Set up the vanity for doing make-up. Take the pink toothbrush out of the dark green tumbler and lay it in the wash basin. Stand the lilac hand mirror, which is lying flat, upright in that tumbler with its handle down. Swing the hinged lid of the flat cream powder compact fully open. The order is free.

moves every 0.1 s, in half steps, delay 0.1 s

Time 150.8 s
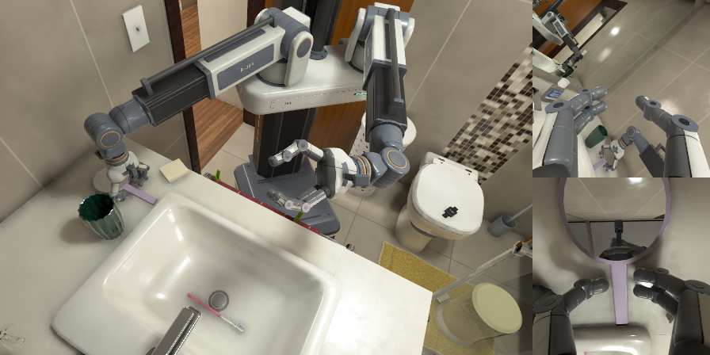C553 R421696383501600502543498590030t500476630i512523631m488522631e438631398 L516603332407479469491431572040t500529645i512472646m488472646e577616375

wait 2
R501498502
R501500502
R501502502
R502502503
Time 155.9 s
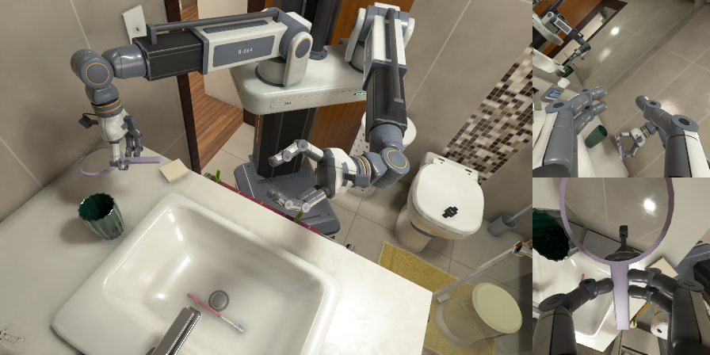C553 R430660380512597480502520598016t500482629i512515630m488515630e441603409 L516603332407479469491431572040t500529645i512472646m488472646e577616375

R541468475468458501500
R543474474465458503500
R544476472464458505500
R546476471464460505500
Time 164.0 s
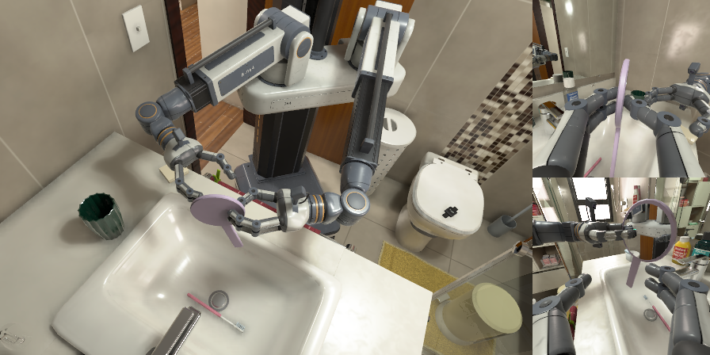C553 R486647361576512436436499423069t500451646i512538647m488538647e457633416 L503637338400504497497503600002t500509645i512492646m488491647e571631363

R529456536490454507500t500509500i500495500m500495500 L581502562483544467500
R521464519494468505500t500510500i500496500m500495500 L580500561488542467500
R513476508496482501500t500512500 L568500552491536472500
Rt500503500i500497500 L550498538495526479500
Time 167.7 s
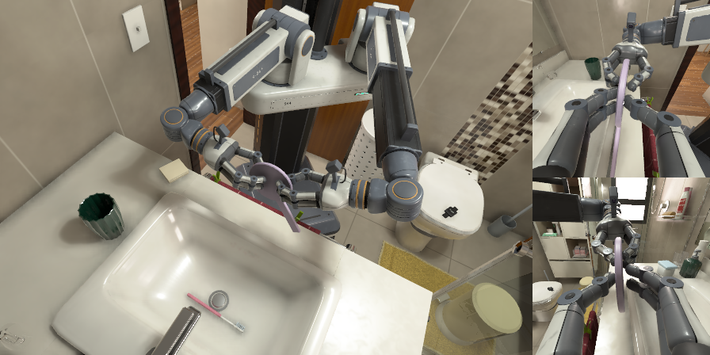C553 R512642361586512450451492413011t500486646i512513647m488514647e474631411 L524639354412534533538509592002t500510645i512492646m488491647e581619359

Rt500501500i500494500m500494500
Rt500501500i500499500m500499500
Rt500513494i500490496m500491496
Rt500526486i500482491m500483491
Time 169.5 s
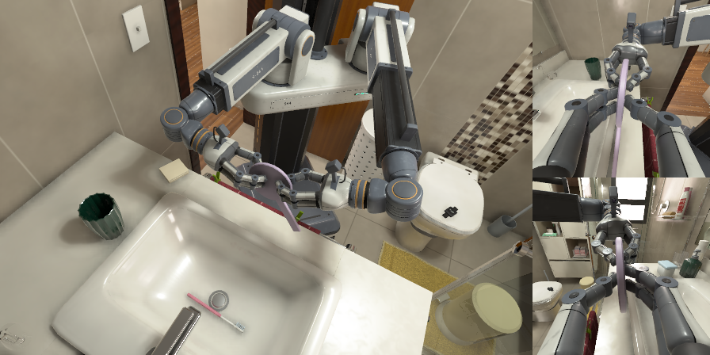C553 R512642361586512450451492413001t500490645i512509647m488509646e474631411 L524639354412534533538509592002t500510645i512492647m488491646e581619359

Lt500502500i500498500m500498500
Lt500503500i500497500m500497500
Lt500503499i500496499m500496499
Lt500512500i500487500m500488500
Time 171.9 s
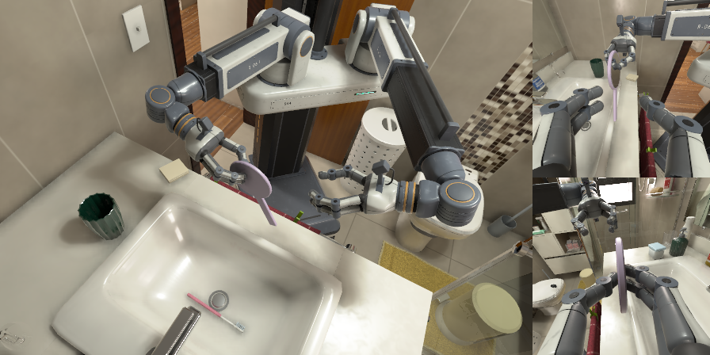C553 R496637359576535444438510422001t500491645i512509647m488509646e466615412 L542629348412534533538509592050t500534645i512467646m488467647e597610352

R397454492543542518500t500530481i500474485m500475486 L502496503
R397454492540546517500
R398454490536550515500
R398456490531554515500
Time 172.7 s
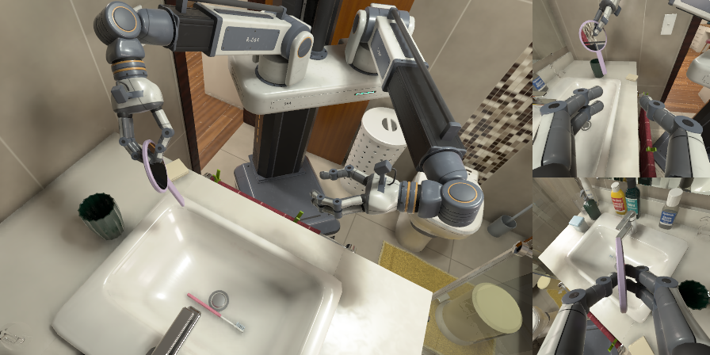C553 R453622354521573435402517488001t500490645i512509647m488509646e457586411 L543629348412534533538509592050t500534645i512467646m488467647e597610352

R396476500505562516500
R396484504499562516500
R402492508496560515500
R411496511493554515500
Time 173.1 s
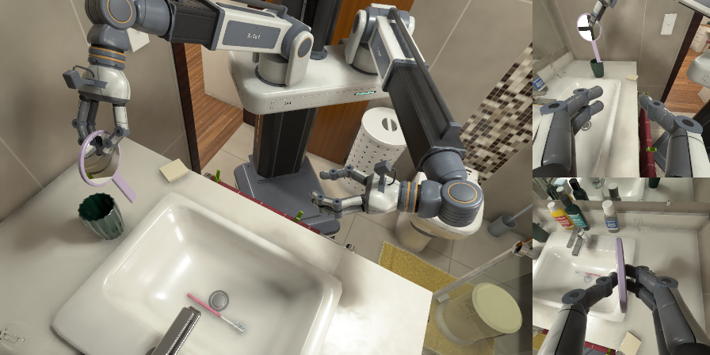C553 R428617354480575437407506536001t500490645i512509647m488509646e456580410 L543629348412534533538509592050t500534645i512467646m488467647e597610352

R434500509492538513500
R460500507494524509500
R484500505496512505500
hold
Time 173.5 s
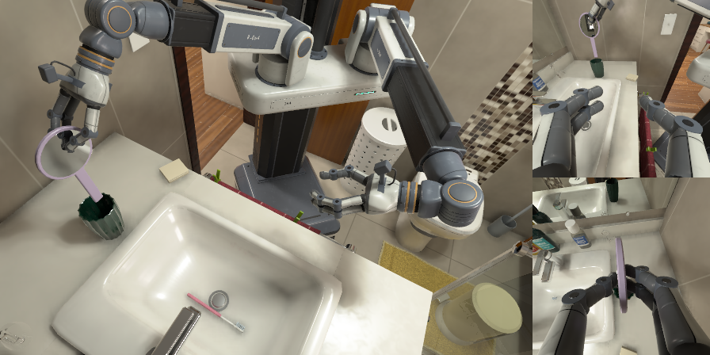C553 R417618356463571439416502554001t500490645i512509647m488509646e456582410 L543629348412534533538509592050t500534645i512467646m488467647e597610352

hold
hold
hold
R496510501502500503500
R488526501504500505500
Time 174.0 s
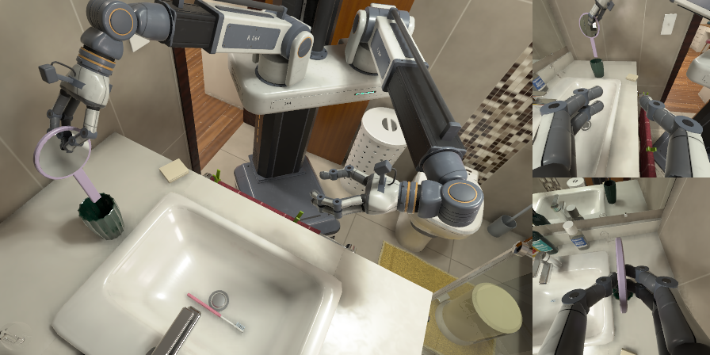C553 R417618356463570439416502554001t500490645i512509647m488509646e456583409 L543629348412534533538509592050t500534645i512467646m488467647e597610352

R487552502
R488572507
R490584510499500498500
R492582509
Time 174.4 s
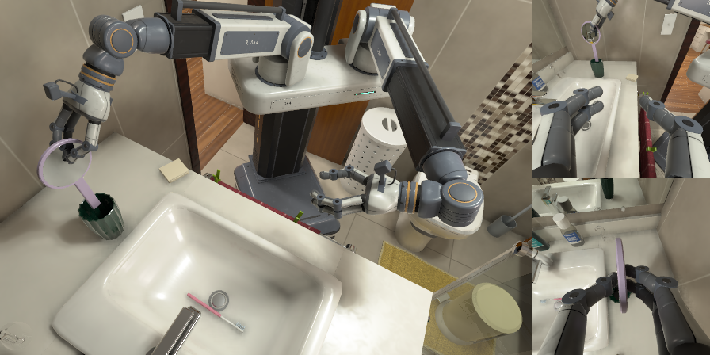C553 R414631356461571440416499554001t500490645i512509647m488509646e454595410 L543629348412534533538509592050t500534645i512467646m488467647e597610352

R493570508499500498500
R495556506499500498500
R498542507
R498530507499500498500
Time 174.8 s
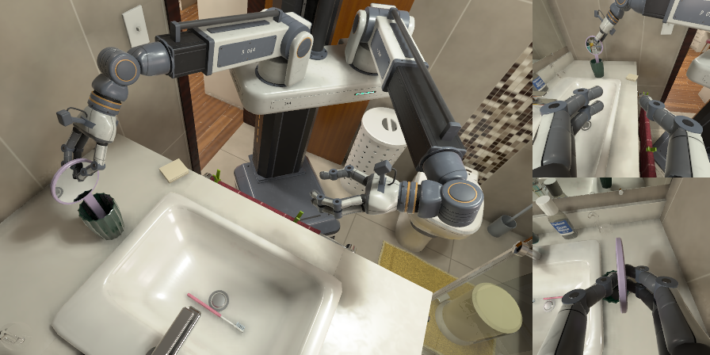C553 R412644357462570440416501554001t500490645i512509647m488509646e453604411 L543629348412534533538509592050t500534645i512467646m488467647e597610352

R498514504
hold
hold
hold
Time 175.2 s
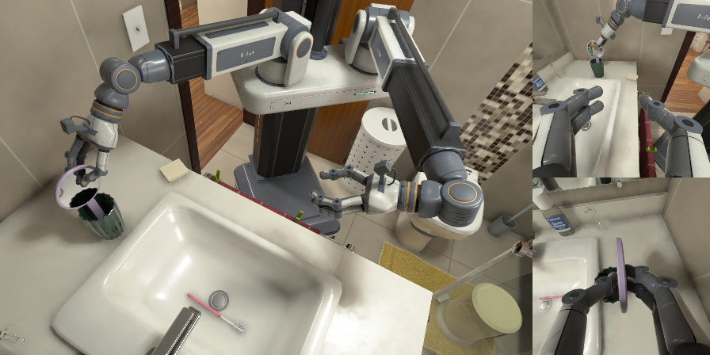C553 R412649357463571440416502554001t500490645i512509647m488509646e452607411 L543629348412534533538509592050t500534645i512467646m488467647e597610352

hold
hold
R504494502
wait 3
R500498503
R498502504
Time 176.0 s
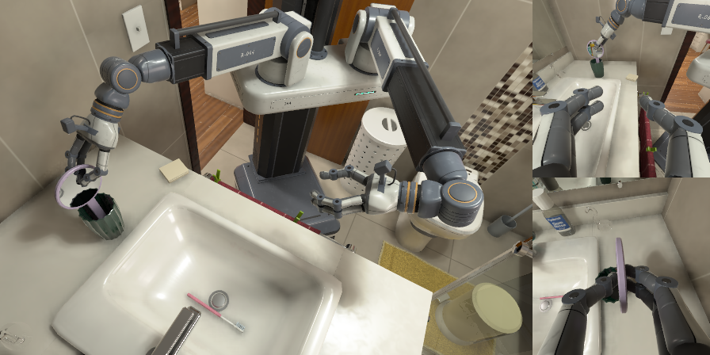C553 R412648357463571440416502554001t500490645i512509647m488509646e452607411 L543629348412534533538509592050t500534645i512467646m488467647e597610352

R495504506
R498504507
R501506504
R501506502t500529482
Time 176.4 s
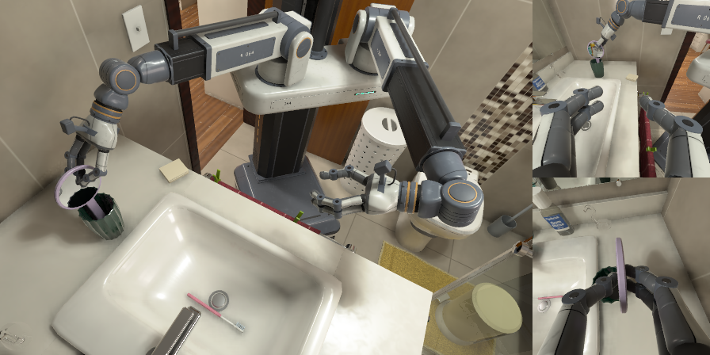C553 R411650358463571439416502554001t500490645i512509647m488509646e452609412 L543629348412534533538509592050t500534645i512467646m488467647e597610352

R501506502
R501506502
R502506503
R502496503
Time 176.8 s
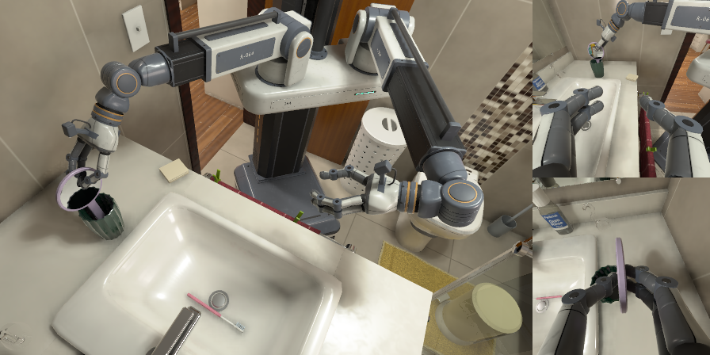C553 R411652358463570439416502554001t500490645i512509646m488509646e452610412 L543629348412534533538509592050t500534645i512467646m488467647e597610352

hold
hold
R501496502
hold
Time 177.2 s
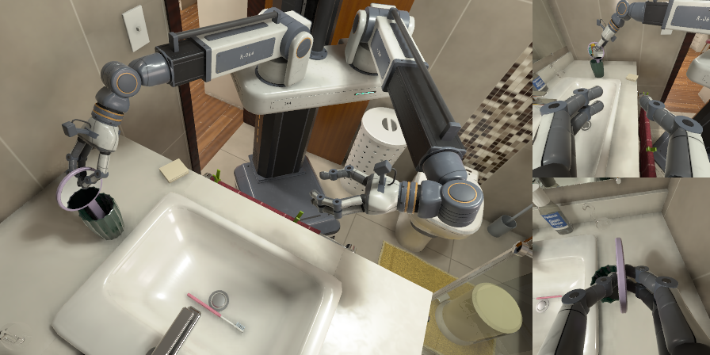C553 R411651358463571440416502554001t500490645i512509646m488509646e452610412 L543629348412534533538509592050t500534645i512467646m488467647e597610352

hold
hold
R501498502
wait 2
R502500503t500523488i500479489m500480490
Rt500508497i500493497m500493497
Rt500499500i500501500m500501500
Rt500498500i500502500m500502500
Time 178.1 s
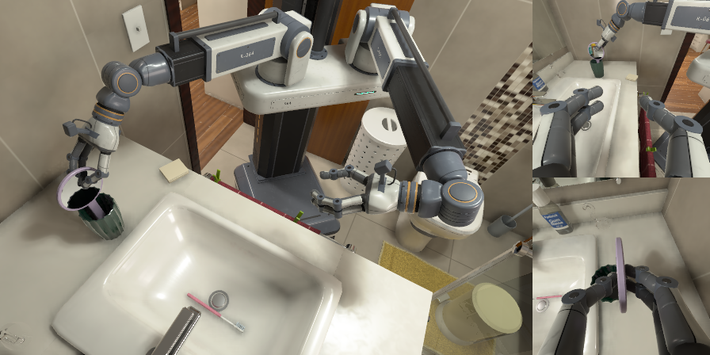C553 R411651358463570439416502554004t500489645i512510647m488510647e452610412 L543629348412534533538509592050t500534645i512467646m488467647e597610352

Rt500497500i500503500m500503500
Rt500496500i500504500m500504500
Rt500487500i500513500m500512500
Rt500486500i500514500m500514500
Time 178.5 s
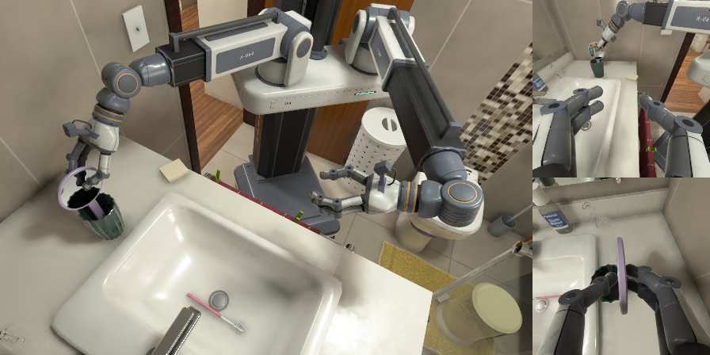C553 R411652358463571440416502554011t500485646i512513647m488513647e452610412 L543629348412534533538509592050t500534645i512467646m488467647e597610352

Rt500490500m500511500
hold
hold
R501496502t500499500
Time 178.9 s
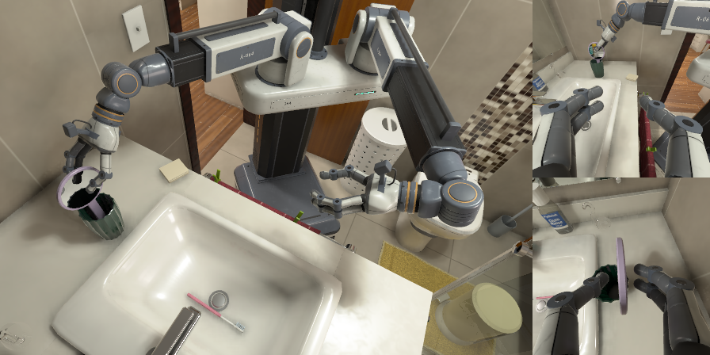C553 R411652358463570440416502554036t500473646i512526647m488526647e452610412 L543629348412534533538509592050t500534645i512467646m488467647e597610352

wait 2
R506486511t500492500i500508500m500508500
R514474522t500484500i500516500m500516500
R523456538t500477500i500523500m500524500
R531444549501498502500t500480500i500520500m500520500
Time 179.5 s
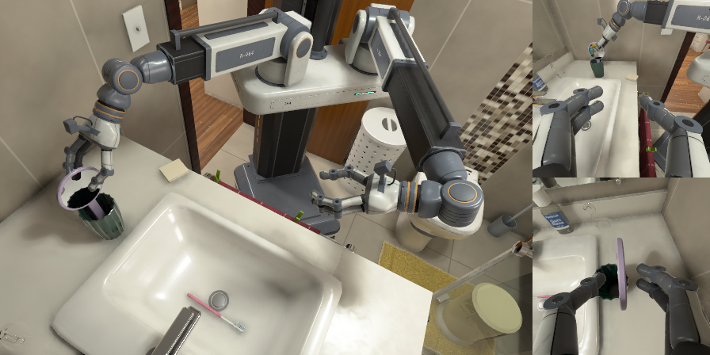C553 R413649360463570439416502554056t500463646i512536647m488535647e454606415 L543629348412534533538509592050t500534645i512467646m488467647e597610352

R537448557512488509500
R542464556523474515500
R535480544535458524500
R525492531544446530500
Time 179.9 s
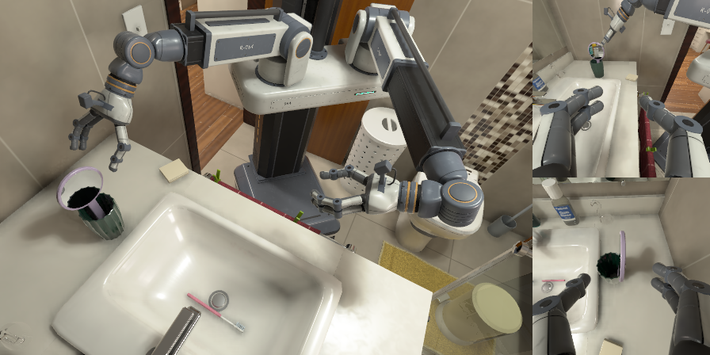C553 R420640372465574443410490542087t500447646i512552647m488551647e461599423 L543629348412534533538509592050t500534645i512467646m488467647e597610352

R521498525547440530500
R521498525547438530500
R522500523547438527500
R524502522546436526500
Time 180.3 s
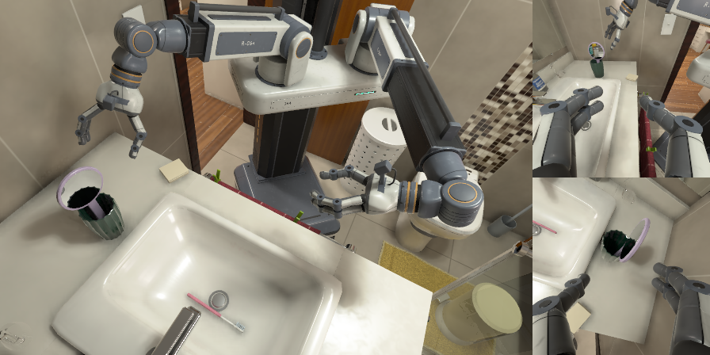C553 R425640377469584455408462493088t500447646i512552647m488552647e462594420 L543629348412534533538509592050t500534645i512467646m488467647e597610352

R524506522545436524500
R523508521545434521500
R521510519546434518500
R522512516545432517500
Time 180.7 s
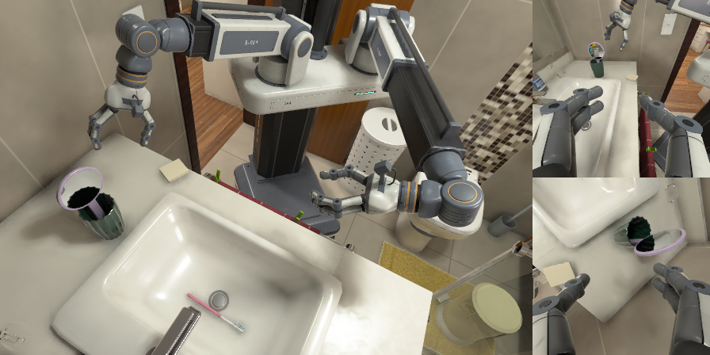C553 R429642382472591471430460441088t500447646i512552647m488552647e464593416 L543629348412534533538509592050t500534645i512467646m488467647e597610352

R523516515543432515500
R522518513544432512500
R521520512544432510500
R522522509546430508500
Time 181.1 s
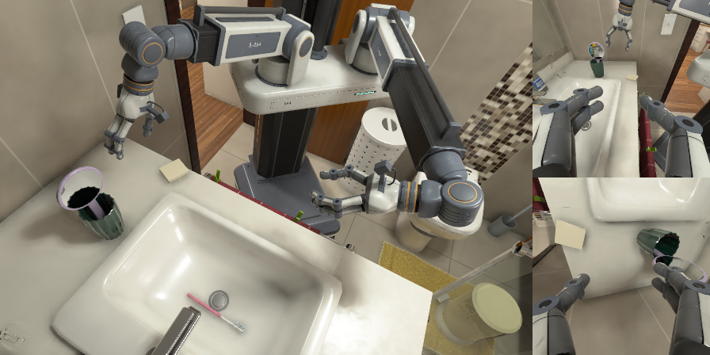C553 R434646385473595487473480406088t500447646i512552647m488552647e466594410 L543629348412534533538509592050t500534645i512467646m488467647e597610352

R522522509545430507500
R522522509545432504500
R520524507546432501500
R520524507546432498500
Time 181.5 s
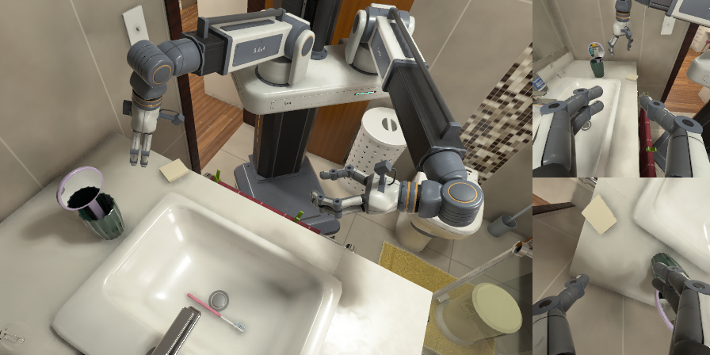C553 R438652387471595505523512403088t500447646i512552647m488552647e471599403 L543629348412534533538509592050t500534645i512467646m488467647e597610352

R522526506546432496500
R522524506545432494500
R520524507547434493500
R522526509548434492500
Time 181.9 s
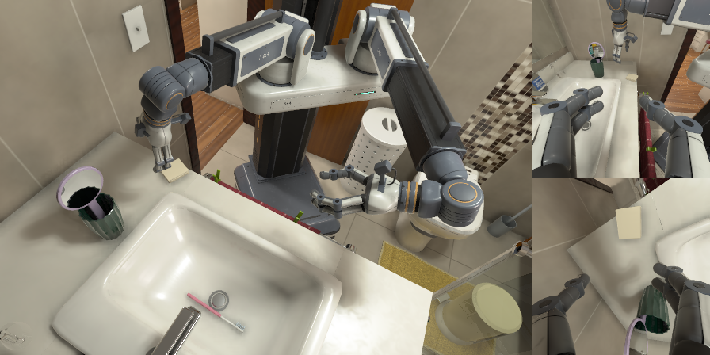C553 R442657388467592521565538434088t500447646i512552647m488552647e475605396 L543629348412534533538509592050t500534645i512467646m488467647e597610352

R523526508550434488500
R523526508551436485500
R520526507550438483500
R520526507551440482500
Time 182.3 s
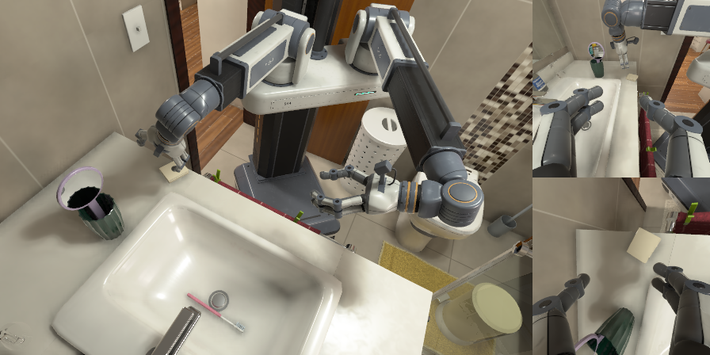C553 R446663390461585537588546488088t500447646i512552647m488552647e481613389 L543629348412534533538509592050t500534645i512467646m488467647e597610352

R522526509553442481500
R523528508555442480500
R524528509557444476500
R522528509555448474500
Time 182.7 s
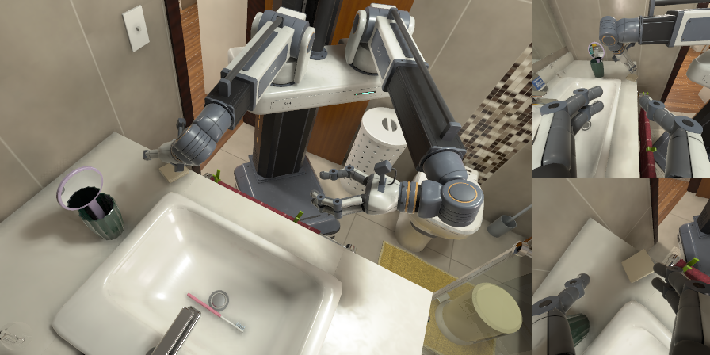C553 R450669392454573550587527541088t500447646i512552647m488552647e488624384 L543629348412534533538509592050t500534645i512467646m488467647e597610352

R519524509551456478500
R518520507543464481500
R514512505529476486500
R508506504517484490500
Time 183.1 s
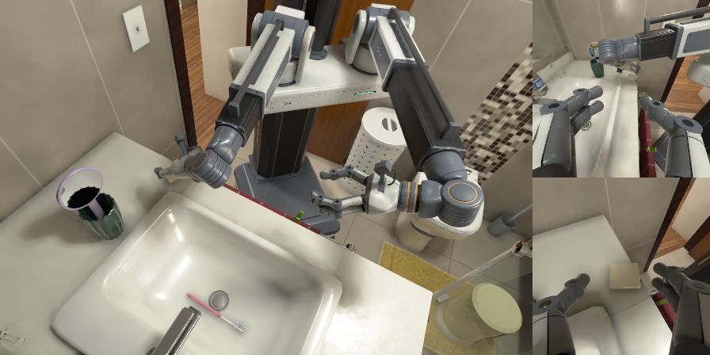C553 R454674393448562559572495569088t500447646i512552647m488552647e493632381 L543629348412534533538509592050t500534645i512467646m488467647e597610352

R502502503
R502500503502498499500
hold
hold
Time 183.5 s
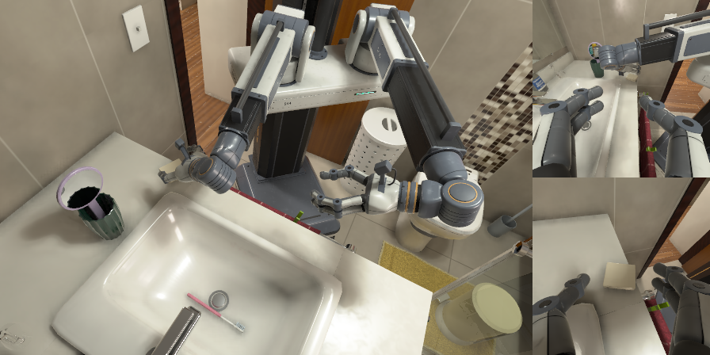C553 R455675393447560559568489572088t500447646i512552647m488552647e494633381 L543629348412534533538509592050t500534645i512467646m488467647e597610352

R500496503
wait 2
R498498501
hold
R500498503
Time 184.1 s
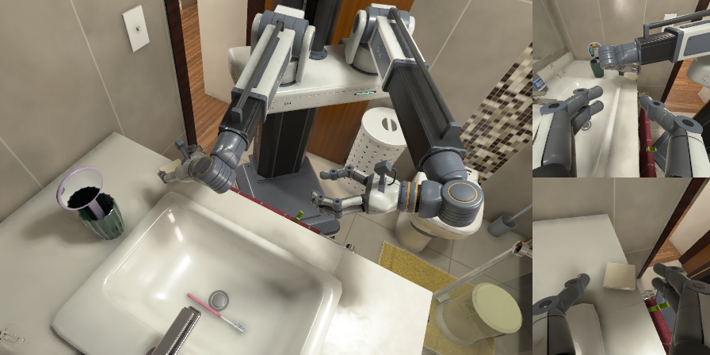C553 R454675393447560559568489572088t500447646i512552647m488552647e494633381 L543629348412534533538509592050t500534645i512467646m488467647e597610352

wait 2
R498508507
R493520510500502500500
R489538516
R486552518500504500500
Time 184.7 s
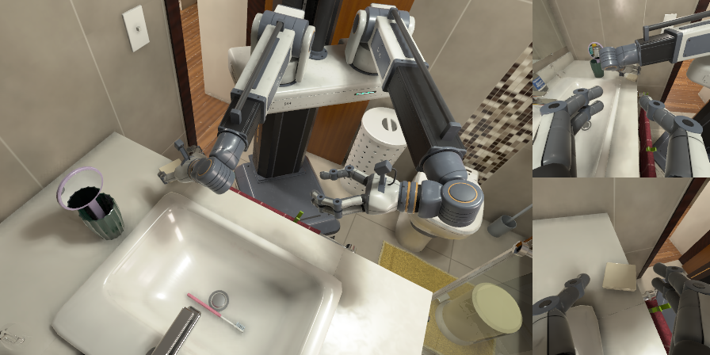C553 R454677394447560560569489572088t500447646i512552647m488552647e493635381 L543629348412534533538509592050t500534645i512467646m488467647e597610352

R487554517
R493546510500502500500
R496534505
R500526503
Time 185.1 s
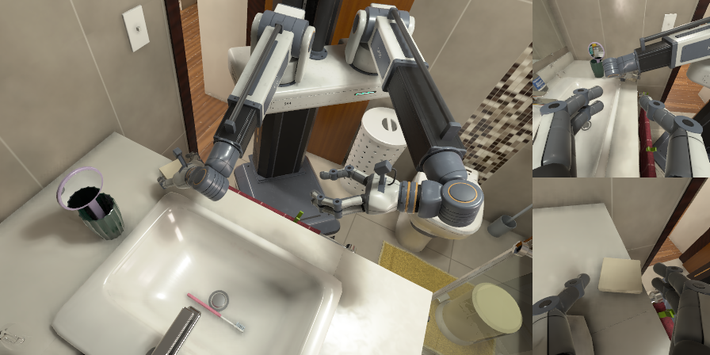C553 R451689397448560561570488570088t500447646i512552647m488552647e490646382 L543629348412534533538509592050t500534645i512467646m488467647e597610352

R501518502
R501512502
R501508502
R501510502
